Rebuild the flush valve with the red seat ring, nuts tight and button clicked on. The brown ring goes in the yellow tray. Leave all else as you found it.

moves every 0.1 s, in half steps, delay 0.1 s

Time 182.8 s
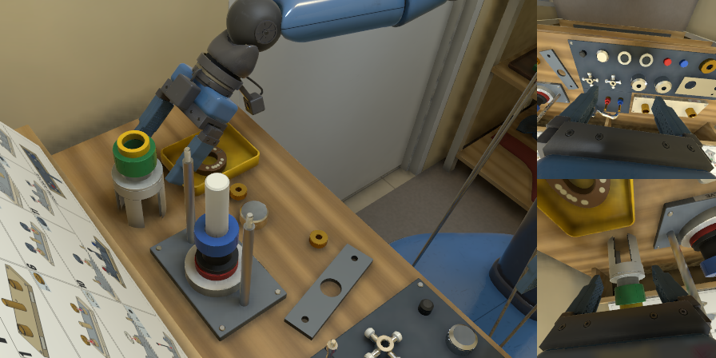C547 R469655398444571456562500421086e576605457 L584633327477596485553500415094e657612375

R476512480
R484508486
R488504491
R492502495
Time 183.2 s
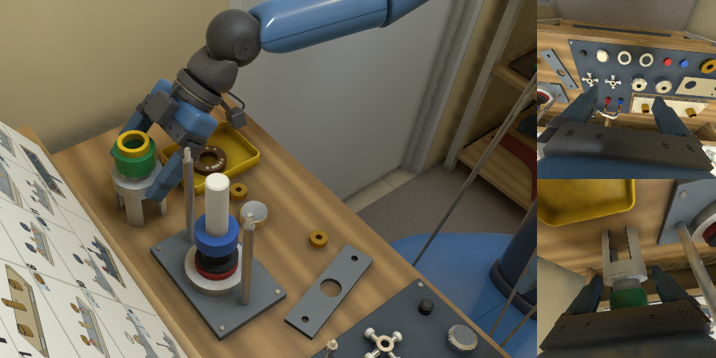C547 R464658394444571456562500421086e568601453 L584633327477596485553500415094e657612375

hold
hold
R500500500500500500472
hold
hold
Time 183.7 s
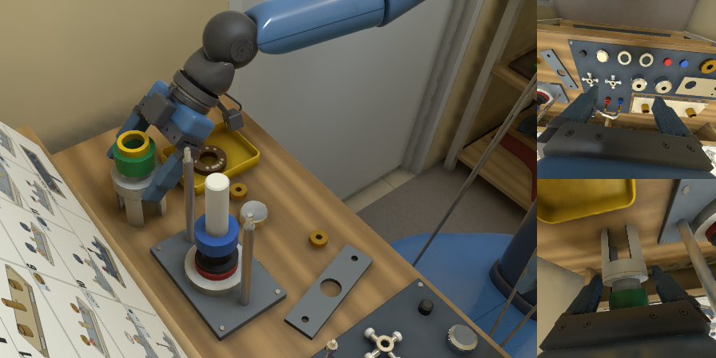C547 R463658393444571456562500421086e567600452 L584633327477596485553500415094e657612375

hold
hold
hold
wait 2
R500484500
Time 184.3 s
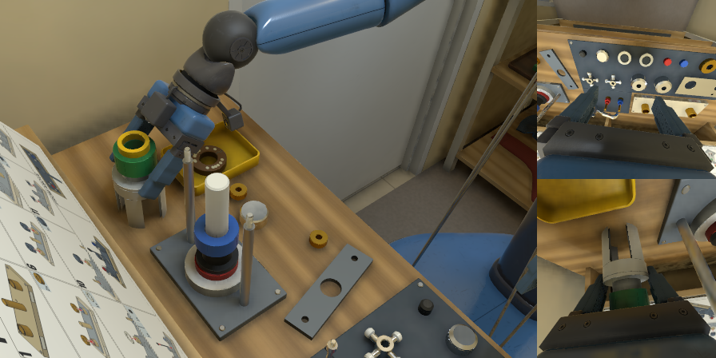C547 R463658393444571456562500421069e567600452 L584633327477596485553500415094e657612375

R500462500
R502436499
R505416497
R507402496
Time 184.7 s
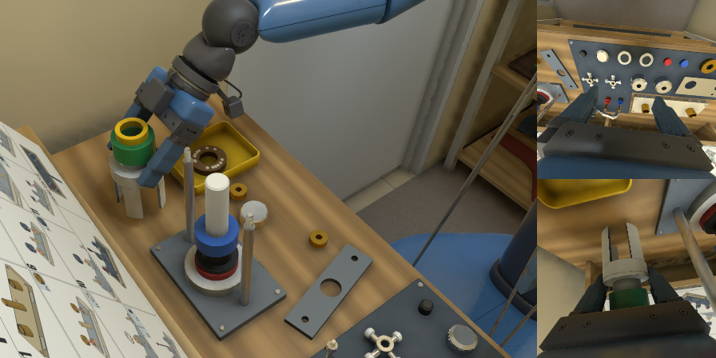C547 R463650393444571457562500421069e568601453 L583633327477596485553500415094e657612375

R508396493
R512394488
R516394483
R520398479
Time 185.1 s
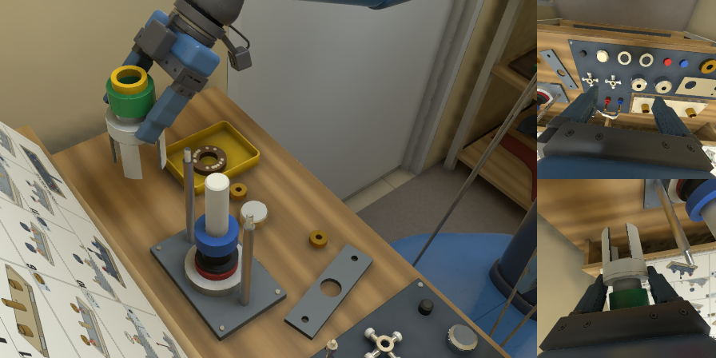C547 R465627392444571457562500421069e568601452 L584633327477596485553500415094e657612375

R527400472
R536406464
R546416456
R557434447
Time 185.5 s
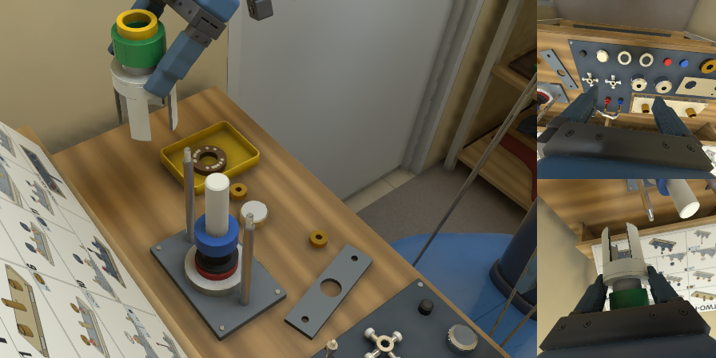C547 R471605386444571457561500421069e566599447 L583633327477596485553500415094e657612375

R566454439
R570490434
R568524438
R547554457
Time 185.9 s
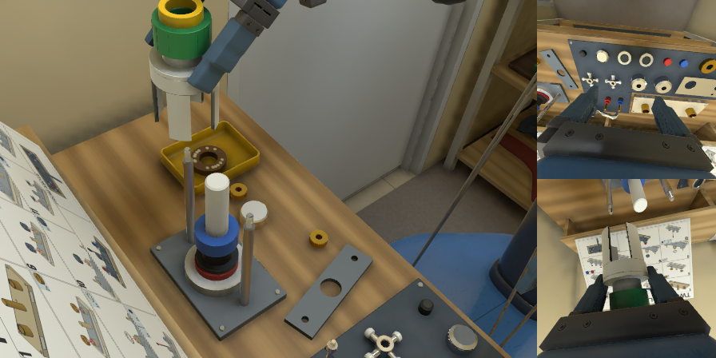C547 R485595373444571457561500421069e569598440 L584633327477596485553500415094e657612375

R524574478
R509592492
R500600500
R499590503
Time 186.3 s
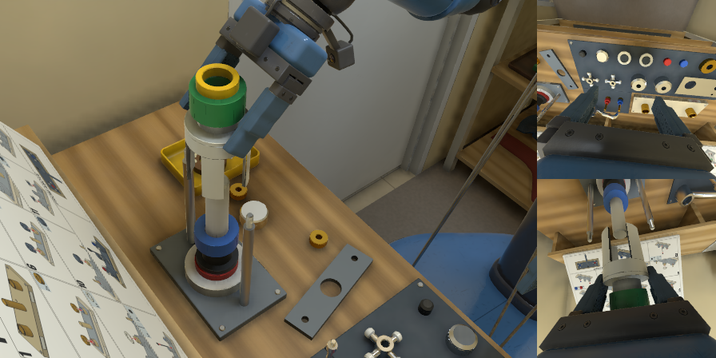C547 R492611366444571457562500421069e577602442 L584633327477596485553500415094e657612375

R501574502
R501554502
R500534500
R500524500
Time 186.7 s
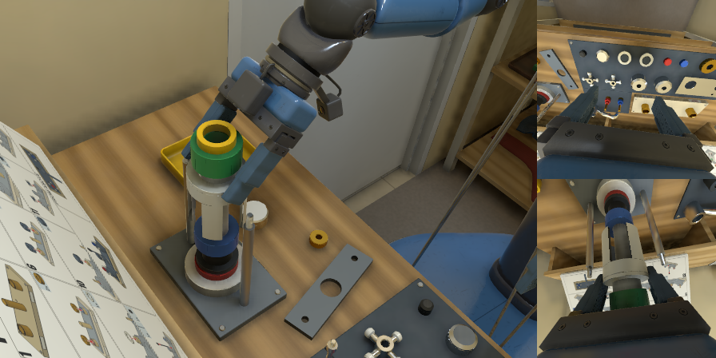C547 R492628366444571456562500421069e581604446 L584633327477596485553500415094e657612375

R501522502
R501518502
R501514502
R501508502
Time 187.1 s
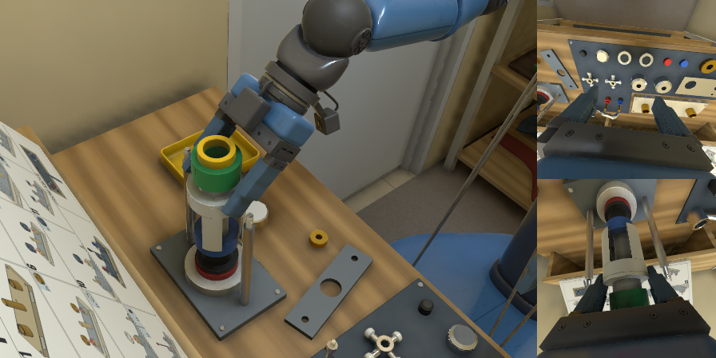C547 R492633366444571456562500421069e581605446 L584633327477596485553500415094e657612375

hold
hold
R501510502
R501522502
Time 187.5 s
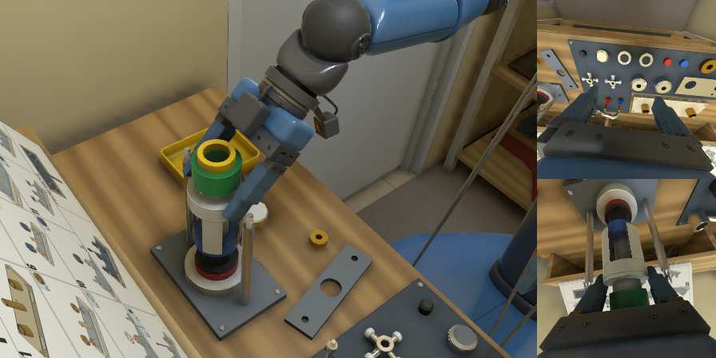C547 R492634366444571456562500421069e581605447 L584633327477596485553500415094e657612375

R501526502
R501526502
R501526502
R501526502
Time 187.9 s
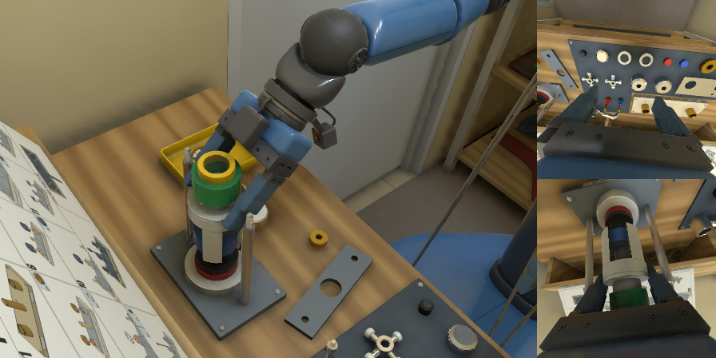C547 R492639366444571456562500421069e582605447 L584633327477596485553500415094e657612375

R501526502
R501528502
R501526502
R501526502
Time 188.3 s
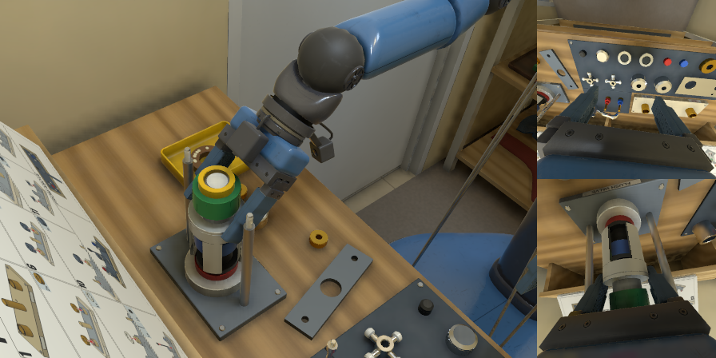C547 R492645366444571456562500421069e582605447 L584633327477596485553500415094e657612375

R501524502
R501520502500500500510
R501510502500500500508
hold
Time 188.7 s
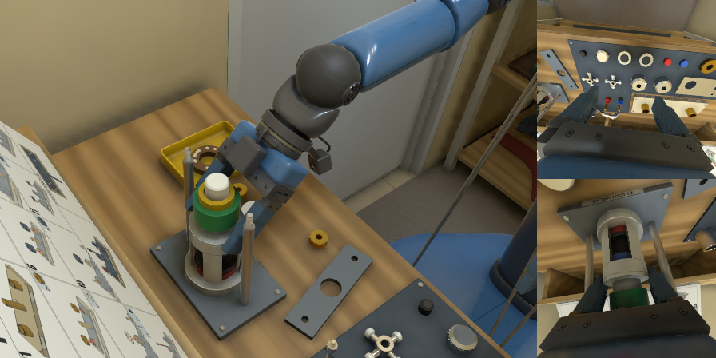C547 R492650366444571456562500421069e582605447 L584633327477596485553500415094e657612375

R501502502
hold
hold
hold
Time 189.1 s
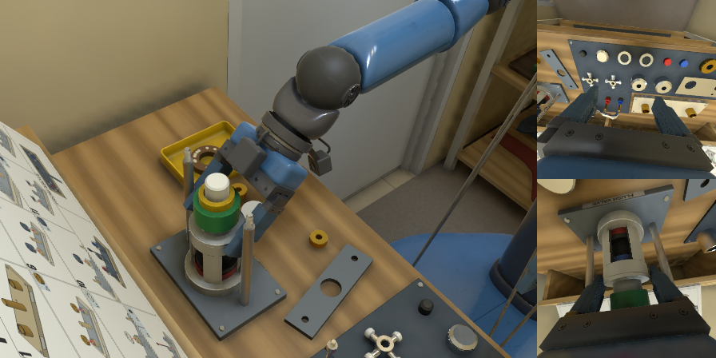C547 R492650366444571456562500421077e582605447 L584633327477596485553500415094e657612375

hold
R516494511
R534486526
R550480540502500499500
R560476545502498496500
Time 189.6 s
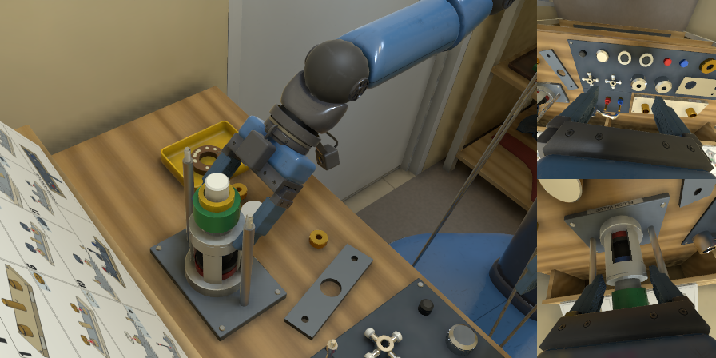C547 R496649369444571456562500421077e586607451 L583633327477596485553500415094e657612375

R566484532509494488500
R566498512518490480483
R561510493522490475500
R557520479524488474500
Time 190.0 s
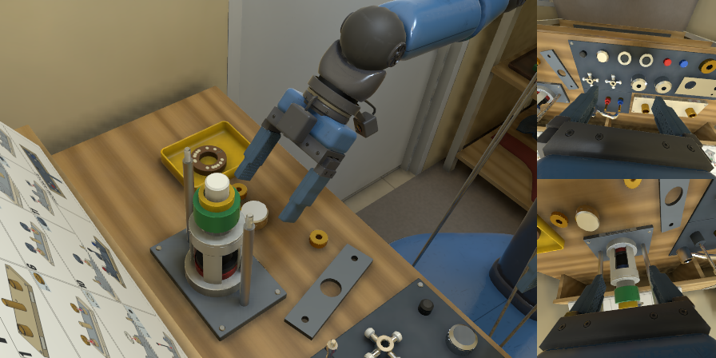C547 R510645376452578460565500424077e593610456 L584633327477596485553500415094e657612375

R553526472524488474500
R550530470524488474500
R547532469525488475500
R542534470527488474500
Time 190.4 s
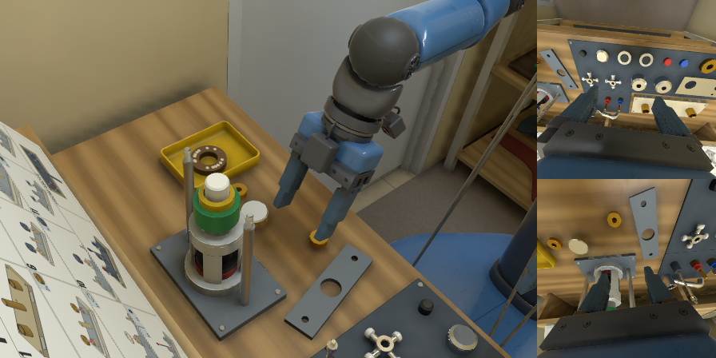C547 R522651371472592472571500430060e588607448 L584633327477596485553500415094e657612375

R536540471527488474500
R531546474526488477500
R525550483525490480500
R519548489520492483500
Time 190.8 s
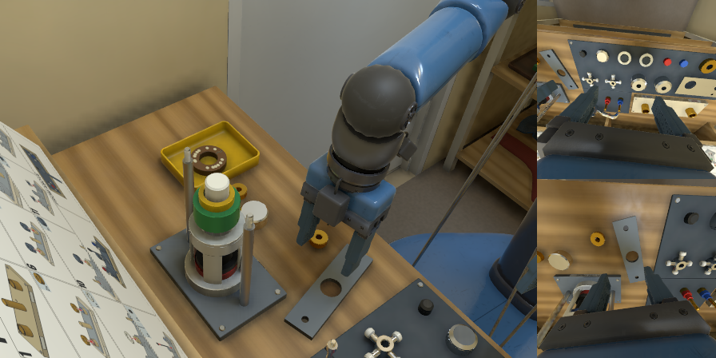C547 R530660364492599490577500437060e581600435 L584633327477596485553500415094e657612375

R511538495513494490500
R504524500
R501512502
hold
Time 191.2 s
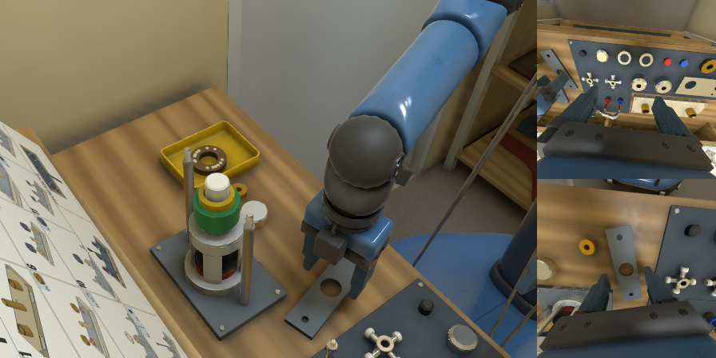C547 R533668363500600501580500440060e577595427 L584633327477596485553500415094e657612375

hold
hold
R500512500
R500524500500502500500
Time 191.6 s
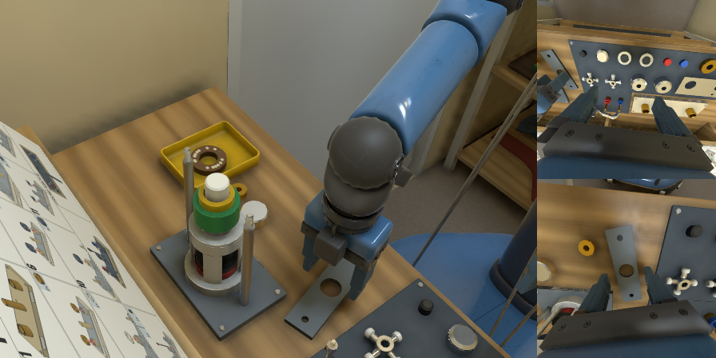C547 R533668363500600500580500440060e577595427 L584633327477596485553500415094e657612375

R500526500
R500522500
R500520500
R500516500
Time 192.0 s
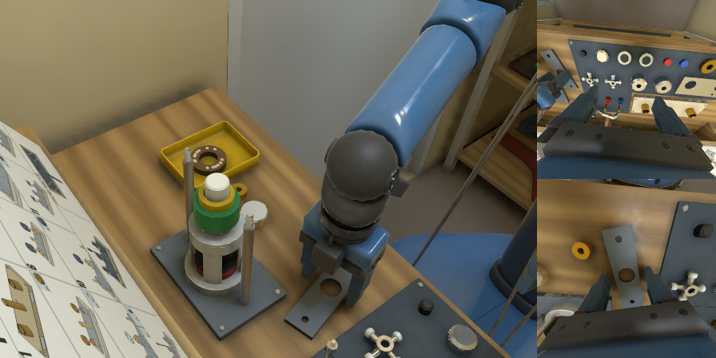C547 R533674363500600500580500440060e576594426 L584633327477596485553500415094e657612375

R500510500
hold
hold
R500500500500500500471
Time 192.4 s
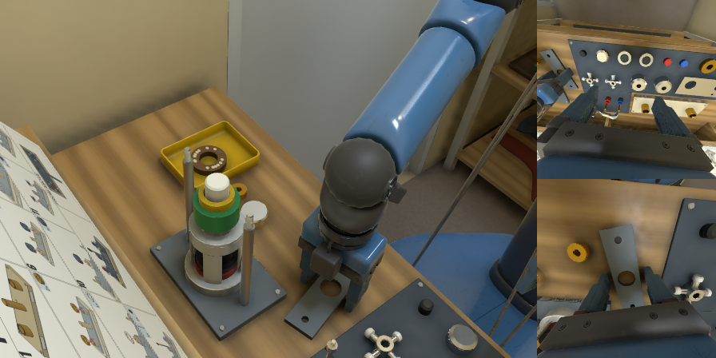C547 R532676363500600500580500440060e576593425 L584633327477596485553500415094e657612375

hold
hold
hold
R501500502
hold
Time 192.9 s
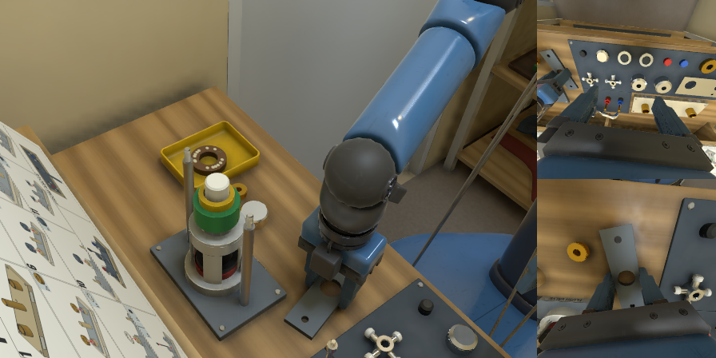C547 R532676363500600500580500440043e575593425 L584633327477596485553500415094e657612375

hold
hold
R500484500
R500464500500496500500
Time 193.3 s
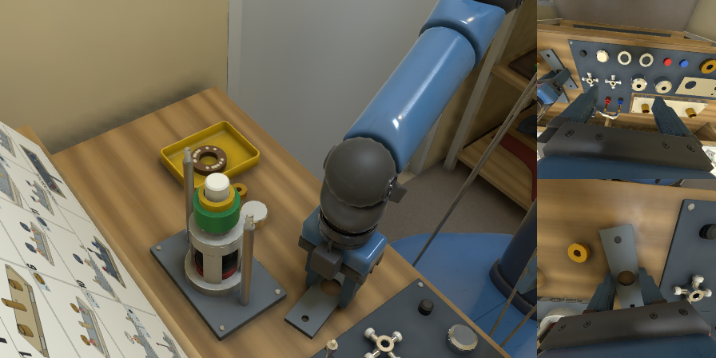C547 R533675363500600500580500440043e576593426 L584633327477596485553500415094e657612375

R498448501500486500500
R496438500500474500500
R494434501500468500500
R491432501500466500500
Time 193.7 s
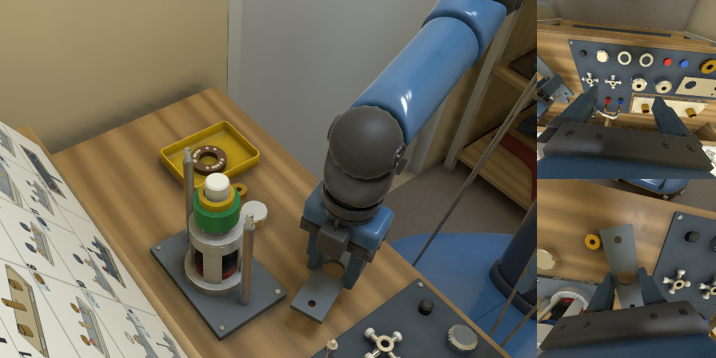C547 R532663363500600500587500451043e577595428 L584633327477596485553500415094e657612375

R487434501502464499500
R482436501502464499500
R479436504500464500500
R477438505500464500500
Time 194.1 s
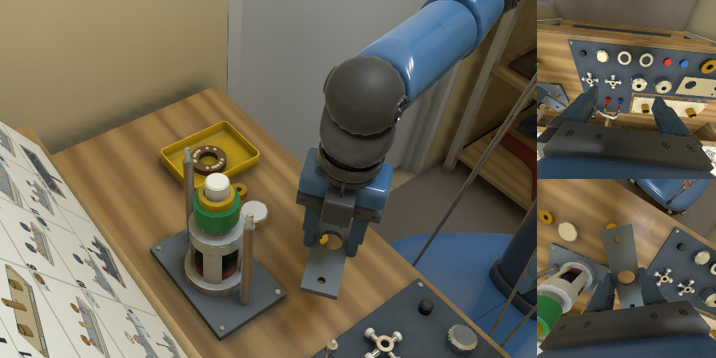C547 R529648363500600500597500477043e576595428 L584633327477596485553500415094e657612375

R472442503500464500500
R467442504500464500500
R461444505500464500500
R458448504500466500500
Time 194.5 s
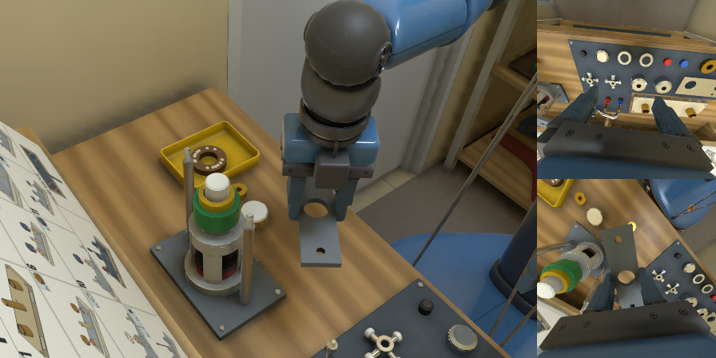C547 R522635364500600500600500506043e571591426 L584633327477596485553500415094e657612375

R454454505500466500500
R449458505501464502500
R444464508501464502500
R441472508500464500500
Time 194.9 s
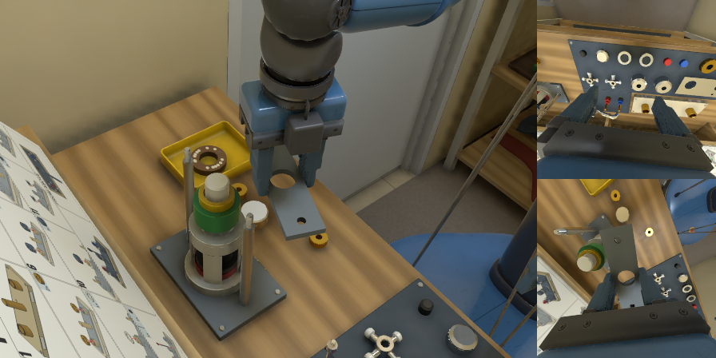C547 R511624365500600500595500532043e564585423 L584633327477596485553500415094e657612375

R437484508500464500500
R437496508500466500500
R450514507500474500500
R467528504499480503500
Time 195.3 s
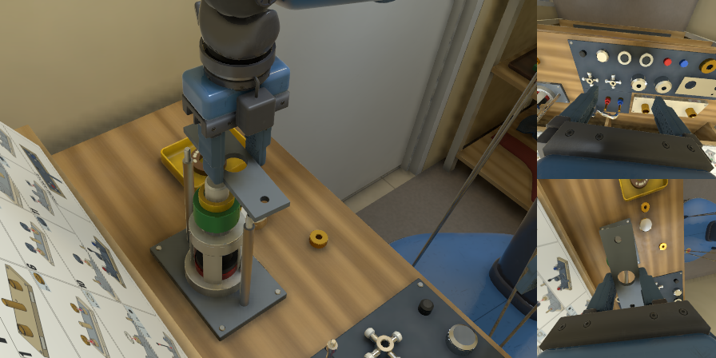C547 R497622367501600500583499556043e555576421 L584633327477596485553500415094e657612375

R485528502
R496522500
R500518500500500500500
R500514500
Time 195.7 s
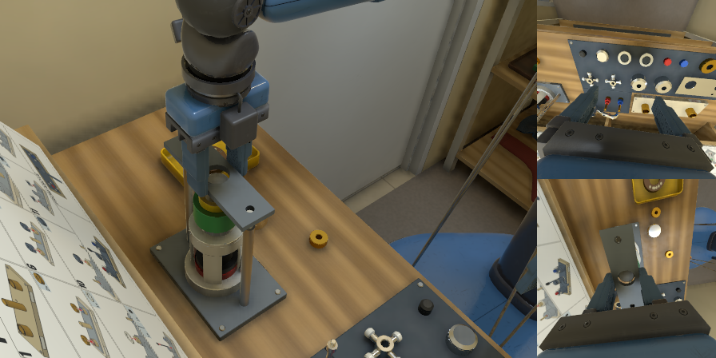C547 R494628367500600500579500561043e553574421 L584633327477596485553500415094e657612375

R501508502
hold
hold
R502508499
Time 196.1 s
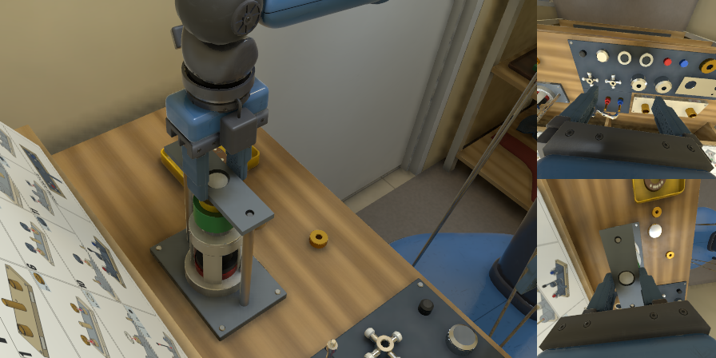C547 R494629368500600500579500562043e553575422 L583633327477596485553500415094e657612375

R502516499
R500516500
R500514500500500500515
R500508500
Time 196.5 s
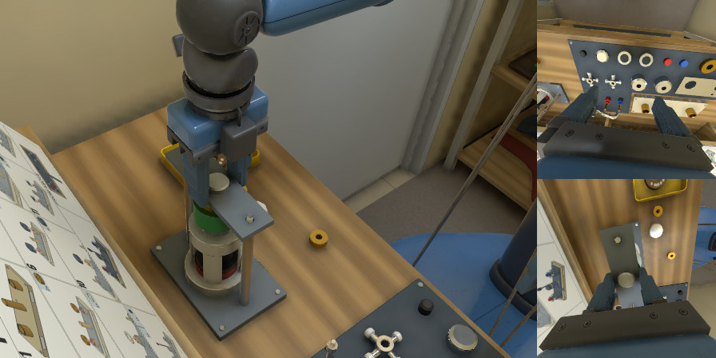C547 R494632367500600500579500561043e553574421 L584633327477596485553500415094e657612375

R500502500
hold
hold
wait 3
R501480502
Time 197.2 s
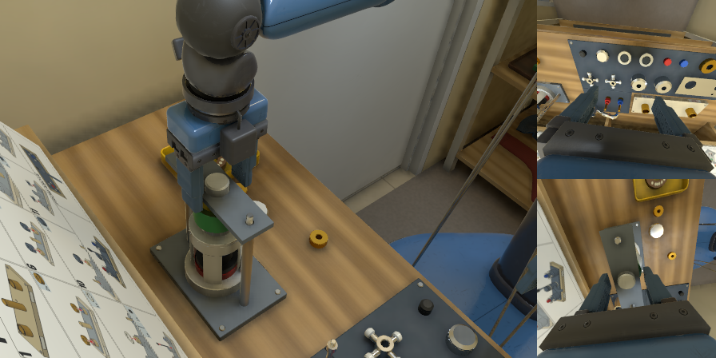C547 R494633367500600500579500561058e553574421 L584633327477596485553500415094e657612375

R502458503
R502444515
R505442532500500500486
R509466558
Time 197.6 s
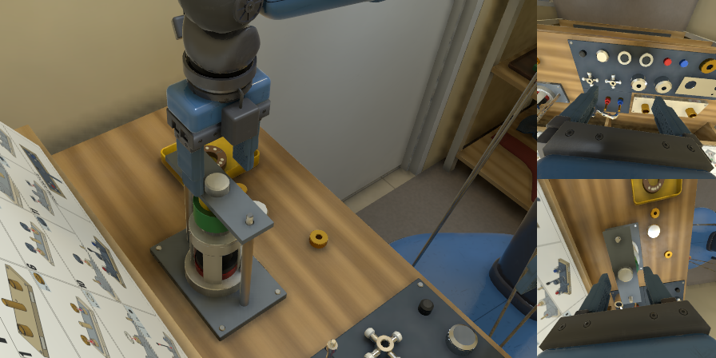C547 R494625369500600500579500561058e553576422 L584633327477596485553500415094e657612375

R513498579
R514530588
R513554583
R511572573
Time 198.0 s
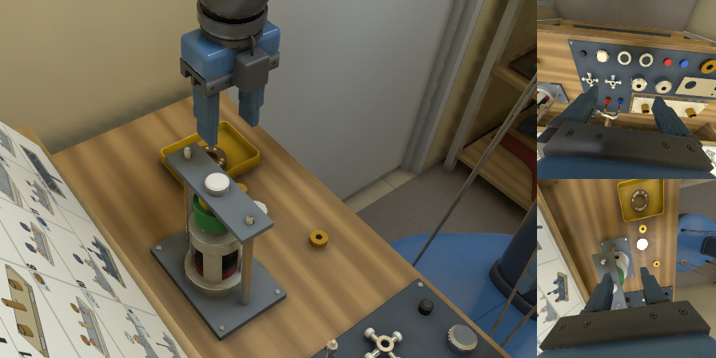C547 R497623384499600500579501561044e557586432 L584633327477596485553500415094e657612375

R510582562
R510588550
R509594541
R505598532
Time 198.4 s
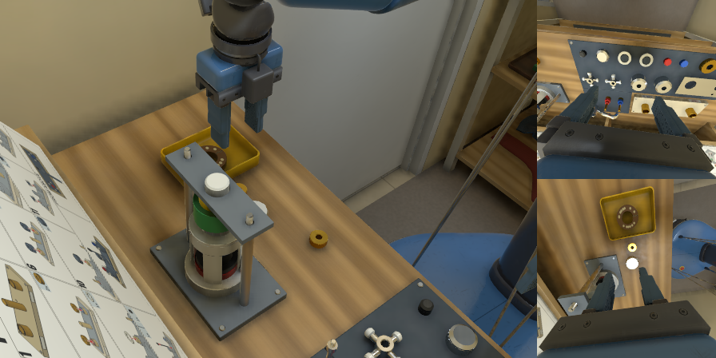C547 R499640398500600500579500561044e564596442 L584633327477596485553500415094e657612375

R502596522500500500500
R501584513
R501566506
R503546501
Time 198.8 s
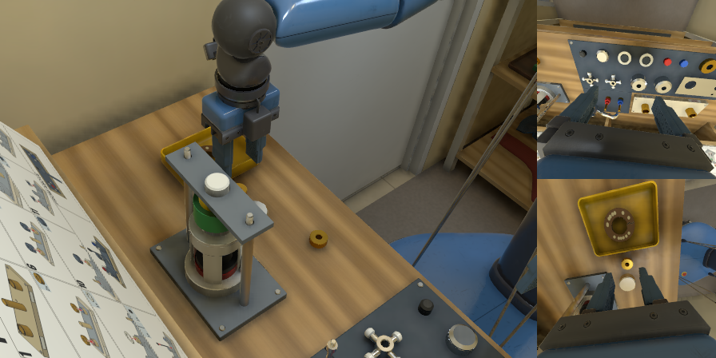C547 R500661404500600500579500562044e567599446 L584633327477596485553500415094e657612375

R502526499
R500510500
hold
hold
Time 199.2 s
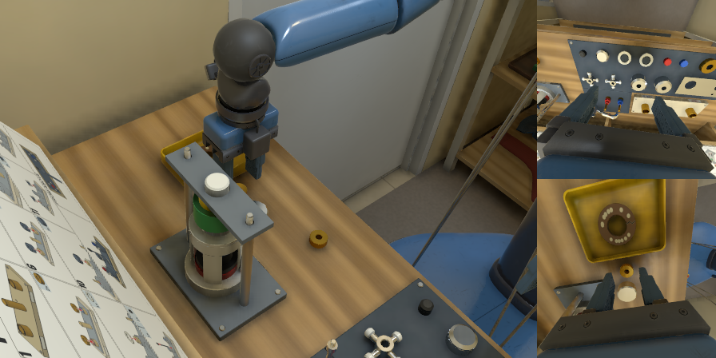C547 R500668404500600500579500562044e567599446 L584633327477596485553500415094e657612375

hold
R500514500
R500526500
R500526500
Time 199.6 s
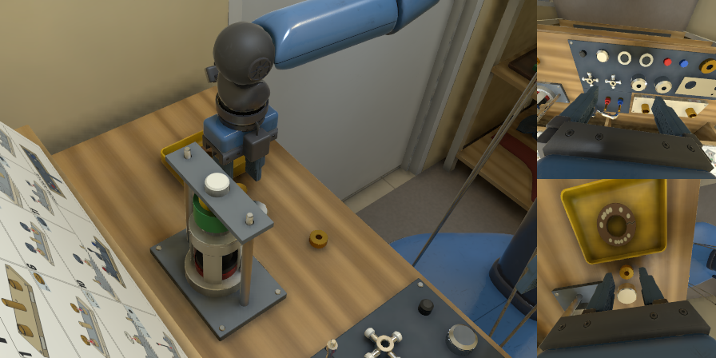C547 R500670404500600500579500562044e567599446 L584633327477596485553500415094e657612375

R500522500
R500520500
R500516500
R500510500
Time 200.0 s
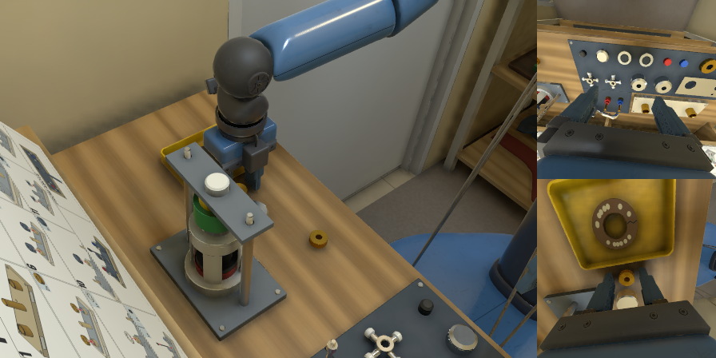C547 R500675404500600500579500562044e566598445 L584633327477596485553500415094e657612375

hold
hold
R500500500500500500470
hold
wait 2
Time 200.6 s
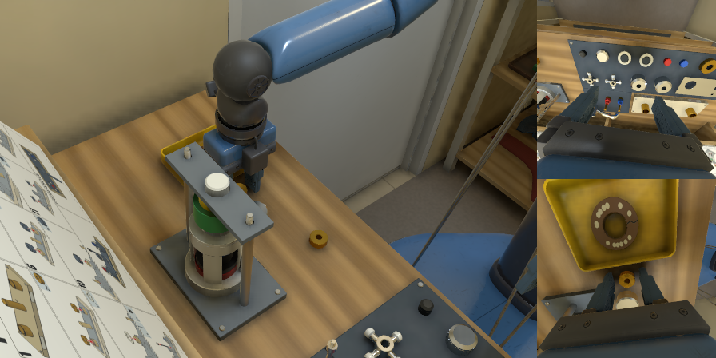C547 R500676404500600500579500562044e566598445 L584633327477596485553500415094e657612375

hold
hold
hold
hold
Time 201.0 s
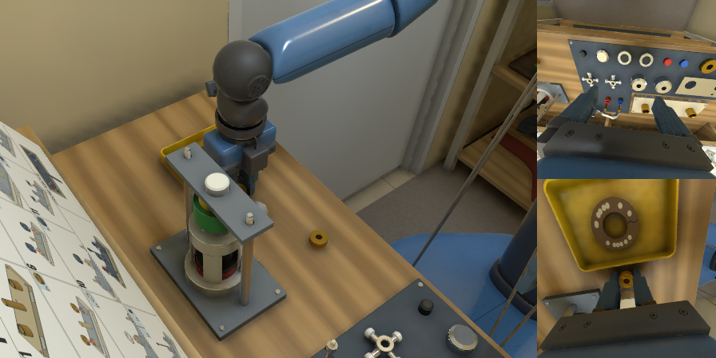C547 R500676404500600500579500562025e566598445 L584633327477596485553500415094e657612375

R501482502
R500460500500498500500
R499436498500490500500
R497416495500482500500
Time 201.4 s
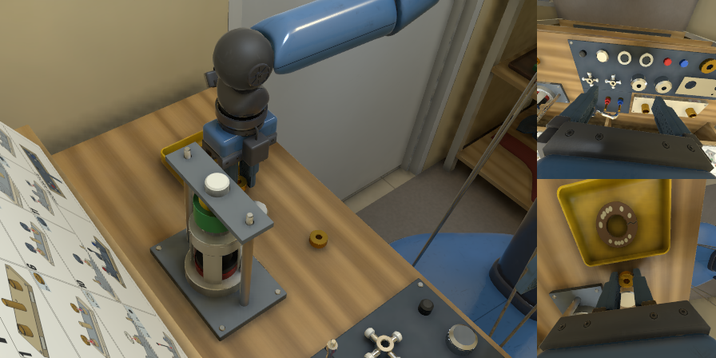C547 R500669404500600500578500563025e567599446 L583633327477596485553500415094e657612375

R494404490502478499500
R490398483502476499500
R484398474499474498500
R479402469499474498500
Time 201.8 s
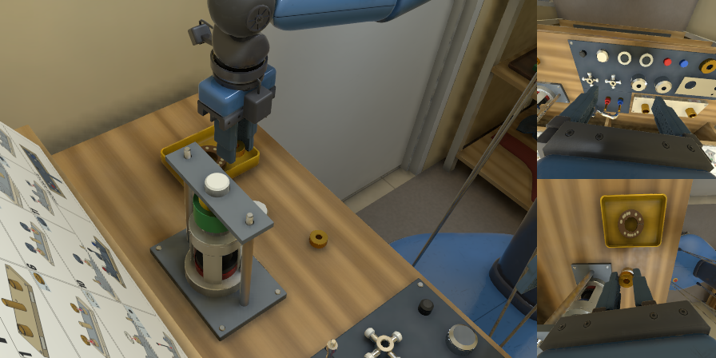C547 R498647401499600500566500575025e566598445 L584633327477596485553500415094e657612375

R472406458500474500500
R467412450500474500500
R462428441502476499500
R459448436500476500500
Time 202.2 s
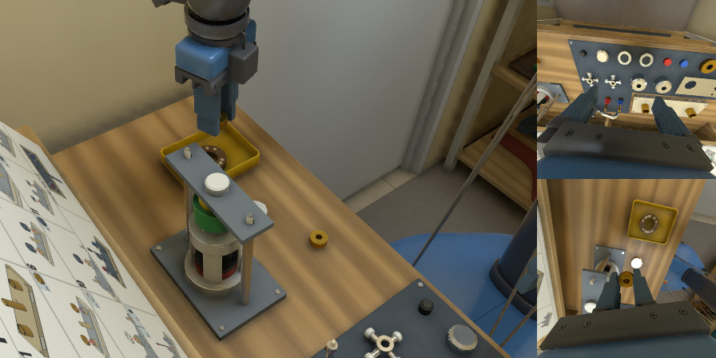C547 R491627391500600500549500587025e557588437 L584633327477596485553500415094e657612375

R464480445498482501500
R475510459498488501500
R486526478
R494528494500498500500
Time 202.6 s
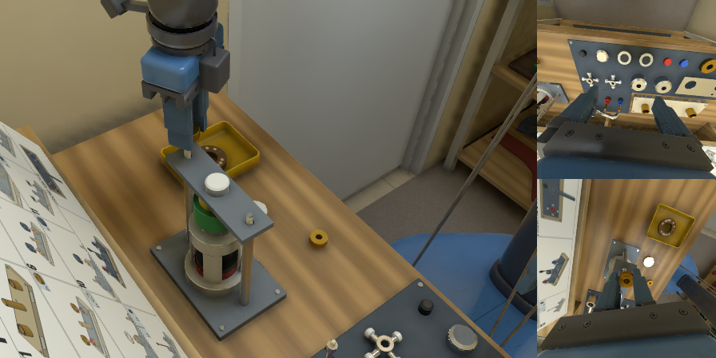C547 R484625380500600500538500593025e548575428 L583633327477596485553500415094e657612375

R500526500
R501520502
R500514500499500503500
hold
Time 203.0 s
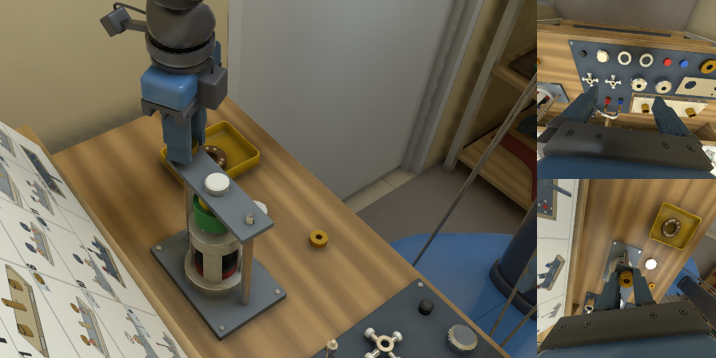C547 R484629380500600500537500593025e548574427 L584633327477596485553500415094e657612375

hold
R498502501500544500500
R498502501500586500500
R498502501500600500500
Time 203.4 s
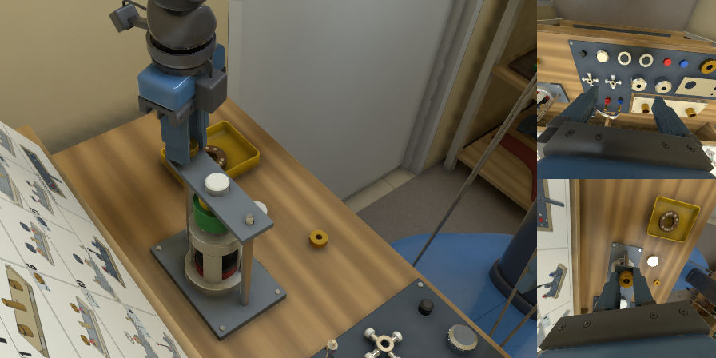C547 R484629380500600500558500582025e548574427 L584633327477596485553500415094e657612375

R499502498500602500500
R499502498500602500500
R497502499500602500500
R497502499500602500500
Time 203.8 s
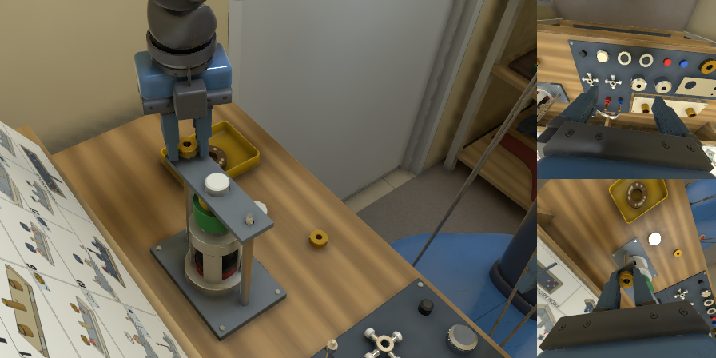C547 R484629380500600500598500518025e548574427 L584633327477596485553500415094e657612375

R497502499500600500500
R497502499500600500500
R497502499500602500500
R497502499500602500500
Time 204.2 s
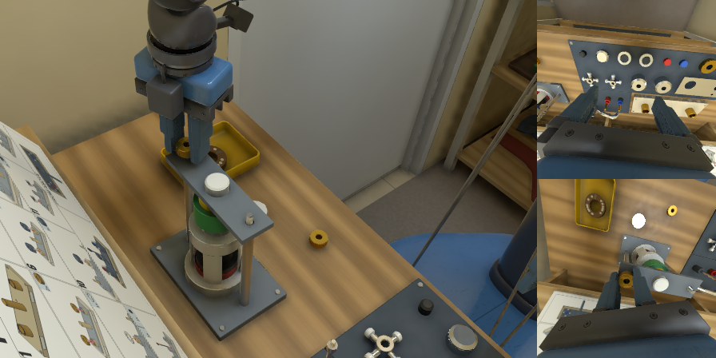C547 R484629380500600500583500445025e548575428 L584633327477596485553500415094e657612375

R497502499500602500500
R497502499500602500500
R497502499500602500500
R497502499500602500500
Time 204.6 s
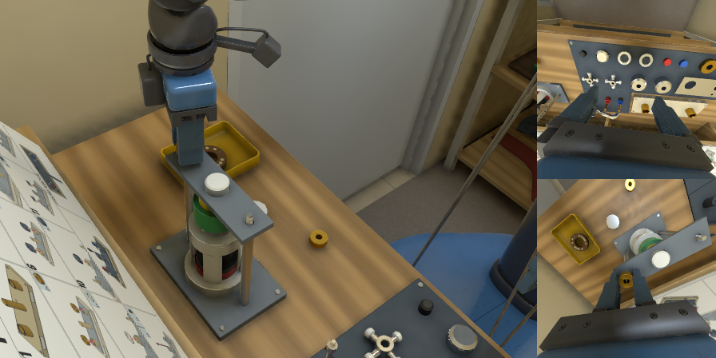C547 R484629380500600500520500402025e548575428 L584633327477596485553500415094e657612375

R496502500500602500500
R496502500500602500500
R496502500500600500500
R496502500500600500500
